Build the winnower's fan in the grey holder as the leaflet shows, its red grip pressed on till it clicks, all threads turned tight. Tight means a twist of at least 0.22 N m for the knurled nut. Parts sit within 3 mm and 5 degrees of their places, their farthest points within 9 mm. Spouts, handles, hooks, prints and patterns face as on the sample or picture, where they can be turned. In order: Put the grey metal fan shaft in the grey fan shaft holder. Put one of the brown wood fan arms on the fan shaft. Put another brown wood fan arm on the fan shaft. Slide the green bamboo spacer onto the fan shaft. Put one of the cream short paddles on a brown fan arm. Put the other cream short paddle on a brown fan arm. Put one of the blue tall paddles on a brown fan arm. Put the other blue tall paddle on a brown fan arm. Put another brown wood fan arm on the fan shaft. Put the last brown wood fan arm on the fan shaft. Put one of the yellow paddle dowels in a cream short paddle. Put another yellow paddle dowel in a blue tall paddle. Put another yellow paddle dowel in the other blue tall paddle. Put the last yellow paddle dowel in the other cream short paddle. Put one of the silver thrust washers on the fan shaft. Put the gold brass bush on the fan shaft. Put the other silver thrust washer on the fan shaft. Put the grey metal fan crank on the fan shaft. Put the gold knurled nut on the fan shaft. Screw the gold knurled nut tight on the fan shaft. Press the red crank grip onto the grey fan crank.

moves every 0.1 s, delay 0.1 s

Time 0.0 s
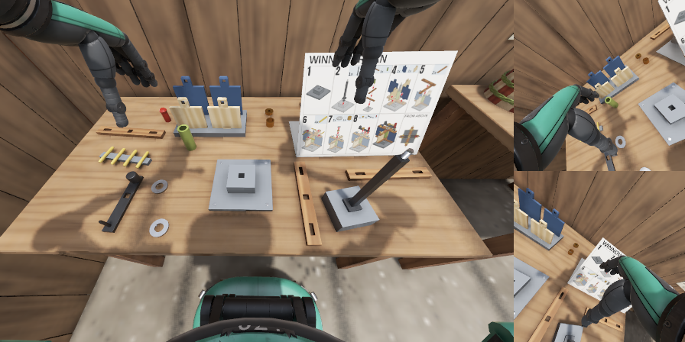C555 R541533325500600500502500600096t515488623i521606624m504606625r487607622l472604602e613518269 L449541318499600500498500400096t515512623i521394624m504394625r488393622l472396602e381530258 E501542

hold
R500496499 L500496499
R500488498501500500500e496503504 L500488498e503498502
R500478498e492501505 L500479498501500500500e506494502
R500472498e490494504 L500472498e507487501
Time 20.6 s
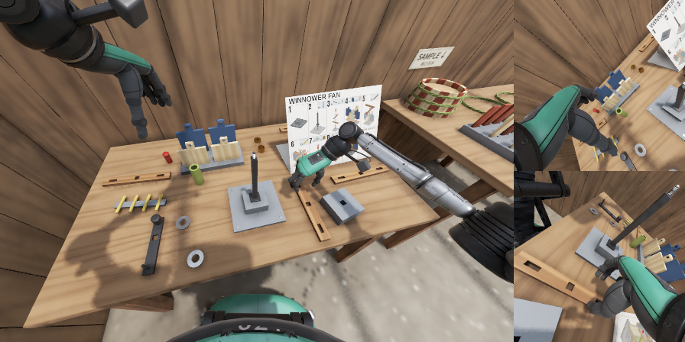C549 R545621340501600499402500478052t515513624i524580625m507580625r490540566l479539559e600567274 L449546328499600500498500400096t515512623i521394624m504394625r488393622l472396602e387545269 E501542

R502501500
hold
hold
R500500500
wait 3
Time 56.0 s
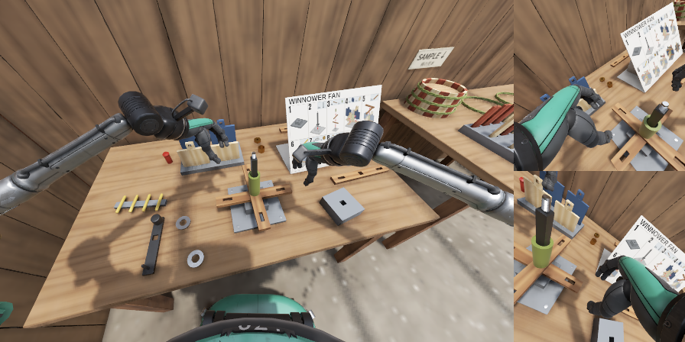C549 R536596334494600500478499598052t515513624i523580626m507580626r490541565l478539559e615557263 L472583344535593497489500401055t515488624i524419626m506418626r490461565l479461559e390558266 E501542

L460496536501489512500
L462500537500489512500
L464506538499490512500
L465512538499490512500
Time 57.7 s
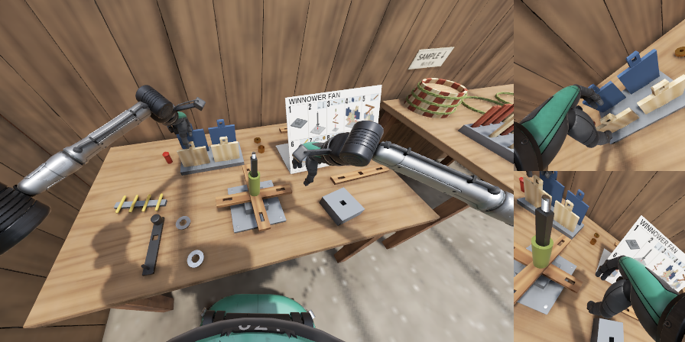C549 R536596334494600500478499598052t515513624i523580626m507580626r490541565l478539559e615557263 L435599376500600500523500403055t515488624i524419626m506418626r491460565l479461559e400558278 E501542

L501516500
L501521500e500504498
L501524500501500500500
L500523501
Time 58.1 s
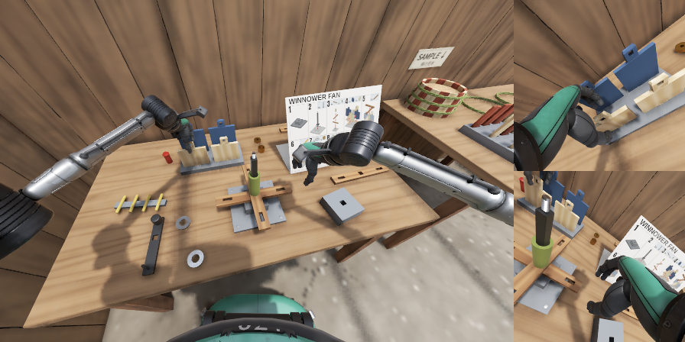C549 R536596334494600500478499598052t515513624i523580626m507580626r490541565l478539559e615557263 L436606376499600500522500403055t515488624i524419626m506418626r491460565l479461559e401560277 E501542

L500518500
L500511500
L500505500
hold
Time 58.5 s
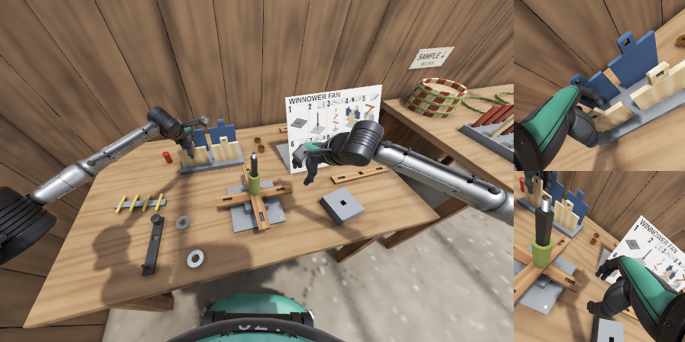C549 R536596334494600500478499598052t515513624i523580626m507580626r490541565l478539559e615557263 L436612376500600501523501403055t515488624i524419626m506418626r491460565l479461559e401562277 E501542

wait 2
Lt500495500i500505500m500506500
hold
Lt500495500i500506500m500506500
Lt499496500i500506500m500506500
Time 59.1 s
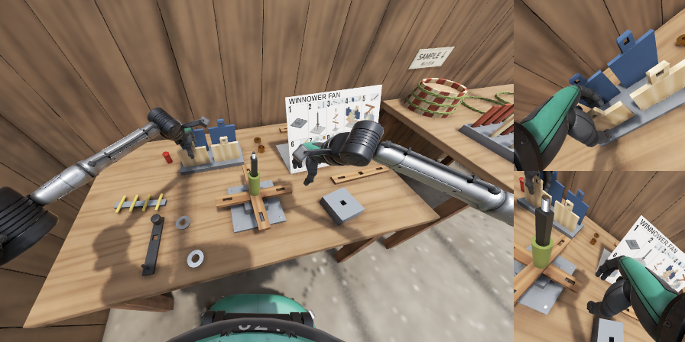C549 R536596334494600500478499598052t515513624i523580626m507580626r490541565l478539559e615557263 L436612376500600501523501403047t516485624i524423626m506423626r491460565l479461559e401562277 E501542

Lt499496500i500506500m500506500
Lt500496500i500506500m500506500
Lt500496500i500506500m500506500
Lt500496500i500506500m500506500
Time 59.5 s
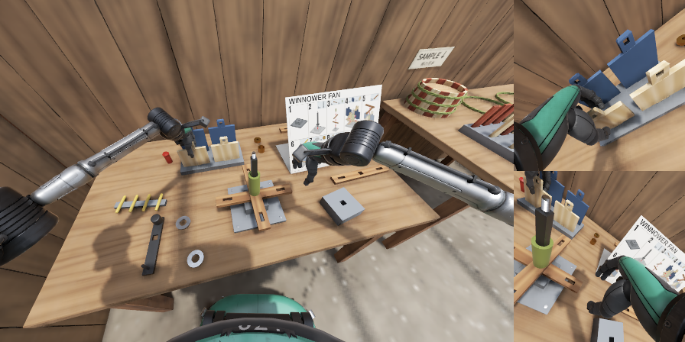C549 R536596334494600500478499598052t515513624i523580626m507580626r490541565l478539559e615557263 L436612376500600501523501403035t515480624i524430626m506430626r491460565l479461559e401562277 E501542

Lt500496500i500506500m500506500
Lt500496500i500507500m500506500
Lt500495500i500507500m500506500
Lt500495500i499507499m500506499
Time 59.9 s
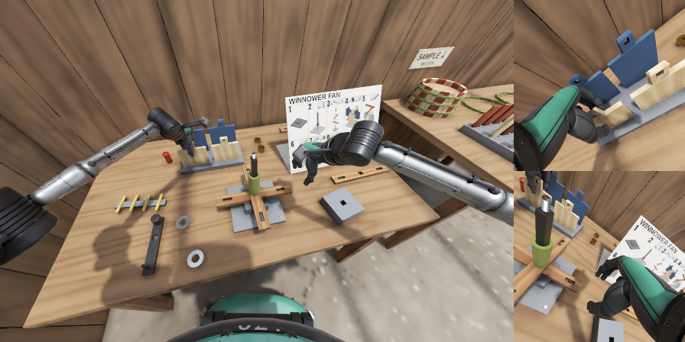C549 R536596334494600500478499598052t515513624i523580626m507580626r490541565l478539559e615557263 L436612376500600501523501403023t515475624i524438626m506438626r491460565l479461559e401562277 E501542

Lt500495500i499507499m500506499
Lt500495500i500506500m500506500
Lt500495500i500504500
Lt500499500i500501500
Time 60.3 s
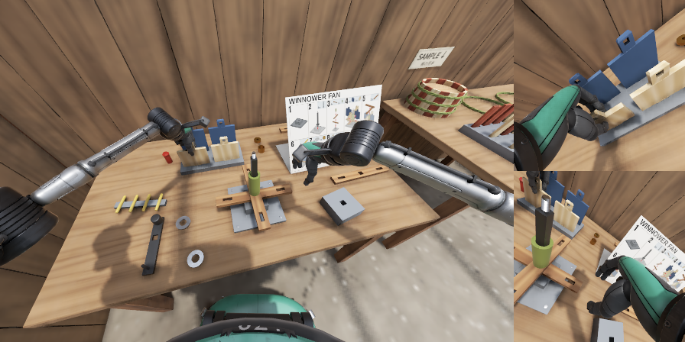C549 R536596334494600500478499598052t515513624i523580626m507580626r490541565l478539559e615557263 L436612376500600501523501403009t515470625i524446626m506445625r491460565l479461559e401562277 E501542

Lt501491498i499504498m500502498
Lt501483495i498507497m500506496r500500497l500500497
Lt502478492i497510496m500509495l501500497
Li497510495m499509495r500500497
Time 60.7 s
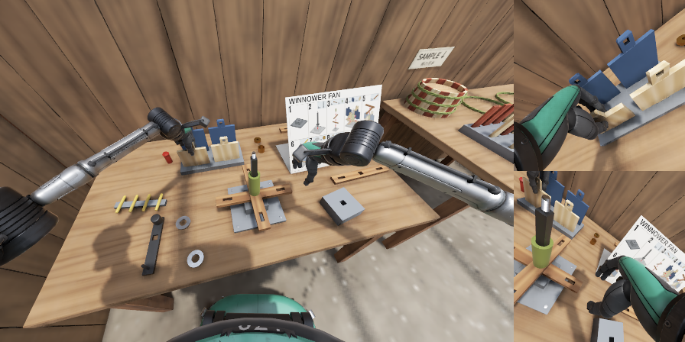C549 R536596334494600500478499598052t515513624i523580626m507580626r490541565l478539559e615557263 L436612376500600501523501403006t515468625i524447625m506447625r491460565l479461559e401562277 E501542

Lt502479492i497512495m499511495r500500497l501499498
Li498513495l500500498
Lr499500497l500500498
Lr499500497l500500498
